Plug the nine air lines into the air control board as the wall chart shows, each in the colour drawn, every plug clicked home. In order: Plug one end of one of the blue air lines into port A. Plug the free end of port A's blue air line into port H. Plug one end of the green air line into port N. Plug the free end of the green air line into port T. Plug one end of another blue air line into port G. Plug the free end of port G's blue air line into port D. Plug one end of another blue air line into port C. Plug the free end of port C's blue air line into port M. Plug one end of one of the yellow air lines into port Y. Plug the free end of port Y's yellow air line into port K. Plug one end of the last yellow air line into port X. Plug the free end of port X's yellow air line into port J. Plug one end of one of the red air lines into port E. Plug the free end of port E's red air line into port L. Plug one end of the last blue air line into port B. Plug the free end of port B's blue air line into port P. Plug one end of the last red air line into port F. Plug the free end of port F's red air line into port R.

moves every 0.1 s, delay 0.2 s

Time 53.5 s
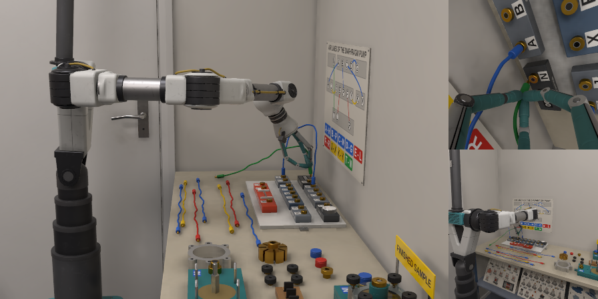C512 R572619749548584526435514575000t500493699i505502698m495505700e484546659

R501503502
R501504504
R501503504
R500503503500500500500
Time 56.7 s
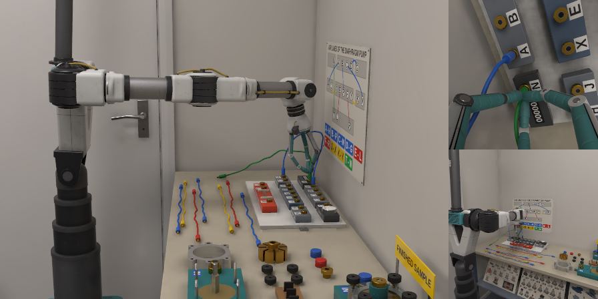C512 R573624750523597507431512571000t500493699i504502698m494505700e484547693

R498502498t500514495i486492494m520487491
R498498499t500515494i485491493m521486490
R498497499t500516494i484490492m522485489
R498496499t500517493i483490491m524485488
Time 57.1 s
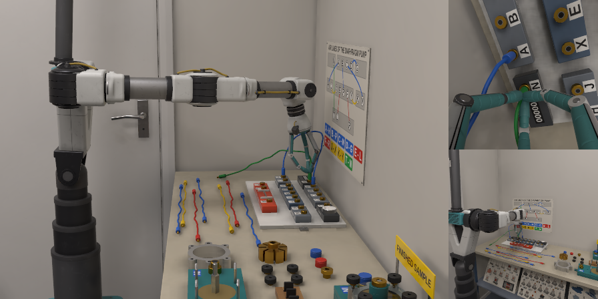C512 R573624750523597506430512571000t500493699i504502698m494505700e484547693

Rt500518493i481489491m525484487
Rt500519493i482489491m526483487
Rt500519492i481488490m527482486
Rt500520492i479487489m528481485
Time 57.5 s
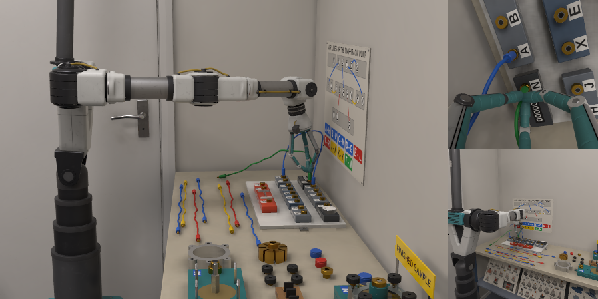C512 R573624750522597506430511571000t500494698i502502697m495506700e484547693

Rt500521491i478486488m529480484
Rt500522490i477486487m530480482
Rt500519492i480487489m527482485
R498499498t500507496i493495496m513490492
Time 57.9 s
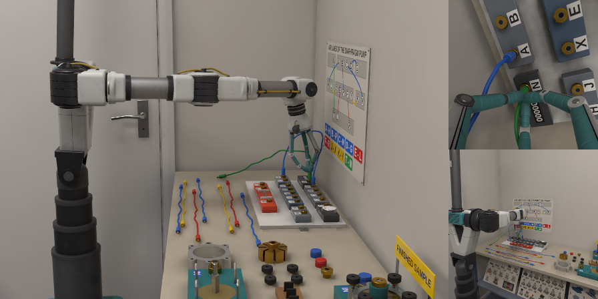C512 R573624750522597506430511571000t500494698i502502697m495506700e484547693

Rt500494500i508503501m496499498
Rt500489501i513506502m490503499
R494496498t500489502i514507503m489503500
R487492498t500494501i507504502m491503501
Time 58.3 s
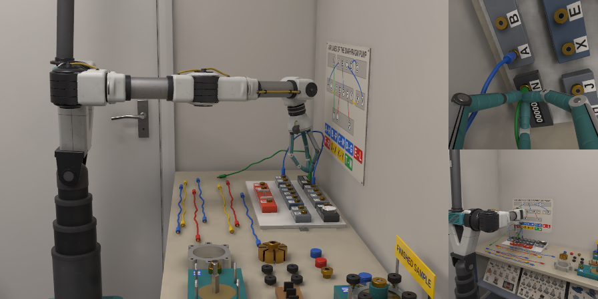C512 R573624749522597506431511571009t500488698i509505698m491507699e484547693

R477488496m493501501
R467484493i499500500
R457481491500500501500t500501500
R448477489m500501500
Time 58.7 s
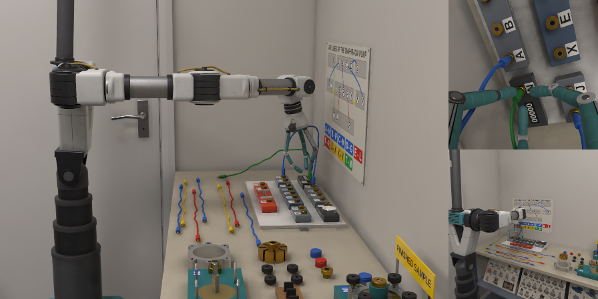C512 R567621748523597506431512571024t500482699i515509700m482509700e485544682

R443474488499494502500m503500500
R442471488497485503500
R450473491496475504500m503499500
R463478496494468505500
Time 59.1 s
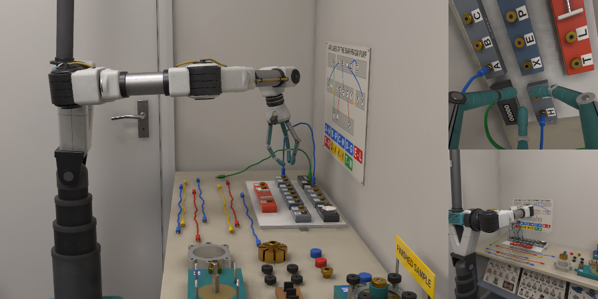C512 R550613744522597506426512567022t500483699i515509700m484509700e484537665

R475485502494463505500
R481491509495461505500
R484496514496460505500
R485499517496460505500
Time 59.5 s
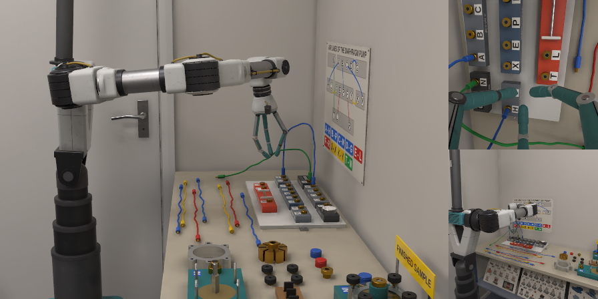C512 R539607743514599507406511532021t500483699i515509700m485508700e484534661

R485502519497460504500
R486503520498460504500
R485504521499459503500
R486504521500459503500
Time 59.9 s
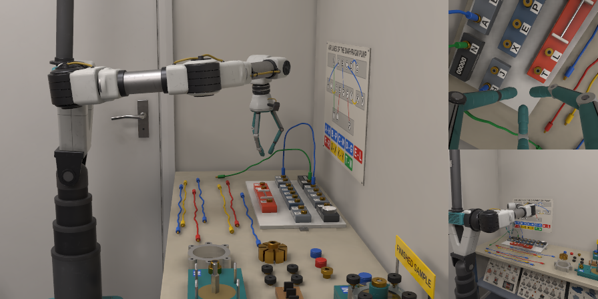C512 R533608749505600508401506485021t500483699i515509700m485508700e484536666

R486505523501460503500
R486506522502460503500
R486506523503460503500
R486505522503460503500
